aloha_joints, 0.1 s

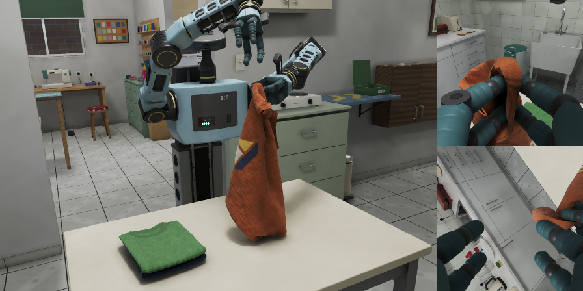R joints 141 3 -99 54 -92 104 85, 551 -91 525, 63 -37 -68, -44 55 -71, 49, tips 19 -33 131, 19 33 131, -19 34 131, -19 -33 131. L joints 139 28 -130 100 -120 -14 -22, 554 -65 402, 43 -88 -17, -90 -44 0, 0, tips 19 9 133, 19 -7 133, -19 -6 133, -19 9 133. Torso joints 633. Base. Camera 1395 -575 548, -87 40 -27, 42 90 -4
[2.431, 0.490, -2.268, 1.737, -2.097, -0.245, -0.385, 0.00, 0.019, 0.009, 0.133, 0.019, -0.007, 0.133, -0.019, -0.006, 0.133, -0.019, 0.009, 0.133, 2.468, 0.060, -1.736, 0.948, -1.608, 1.818, 1.477, 0.44, 0.019, -0.033, 0.131, 0.019, 0.033, 0.131, -0.019, 0.034, 0.131, -0.019, -0.033, 0.131, 0.633, 0.000, 0.000, 0.000]

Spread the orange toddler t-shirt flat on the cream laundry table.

[2.431, 0.491, -2.267, 1.737, -2.097, -0.245, -0.386, 0.00, 0.019, -0.023, 0.112, 0.019, 0.036, 0.098, -0.019, 0.036, 0.098, -0.019, -0.032, 0.100, 2.470, 0.066, -1.736, 0.949, -1.608, 1.819, 1.472, 0.44, 0.019, -0.032, 0.131, 0.019, 0.033, 0.131, -0.019, 0.034, 0.131, -0.019, -0.034, 0.131, 0.633, 0.000, 0.000, 0.000]
